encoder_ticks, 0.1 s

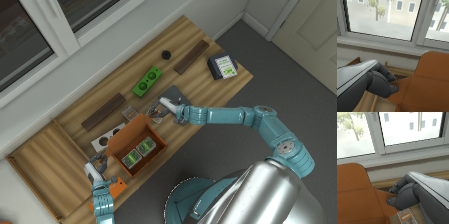R joints 32 33 -45 110 13 -52 97, 536 -80 181, 29 70 -65, 93 -38 0, 0, tips 14 40 124, 22 51 125, 3 53 125. L joints 20 43 -27 111 31 -44 80, 536 192 182, 30 -70 -65, -92 -39 0, 0, tips 14 -41 123, 20 -52 125, 4 -54 126. Torso joints 359. Base. Camera 257 155 1319, 20 -25 -95, -69 -72 4
2412,2420,1530,3303,2192,1455,3157,0,14,40,124,22,51,125,3,53,125,2280,2535,1740,3308,2401,1550,2956,0,14,-41,123,20,-52,125,4,-54,126,359,0,0,2048

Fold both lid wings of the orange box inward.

2355,2333,1546,3343,2021,1329,3245,0,18,63,113,19,35,117,5,44,121,2219,2441,1779,3379,2205,1439,3072,0,18,-64,113,20,-38,118,5,-43,120,359,0,0,2048
